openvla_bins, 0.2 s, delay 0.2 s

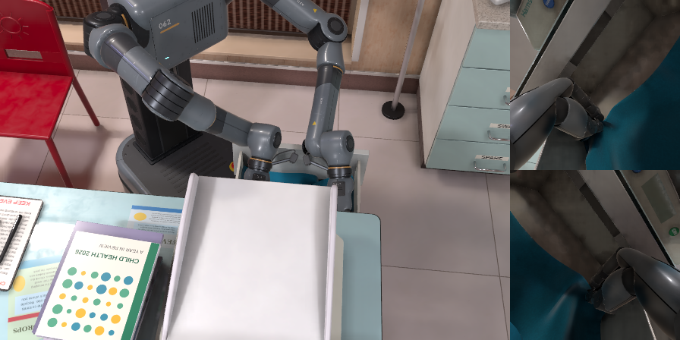R -4 131 1668, -23 76 61, -4 62 -78, 0, tips 17 34 123, 24 48 124, 6 49 125, -13 48 121. L 219 152 1652, 19 79 58, 16 -61 78, 0, tips 15 -35 124, 24 -48 124, 6 -49 125, -13 -48 120. Camera 2050, -1 -59 -81

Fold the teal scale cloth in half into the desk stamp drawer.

128 129 128 128 128 128 0 128 128 128 128 128 128 128 128 128 128 128 128 128 128 128 128 128 128 0 128 128 128 128 128 128 128 128 128 128 128 128
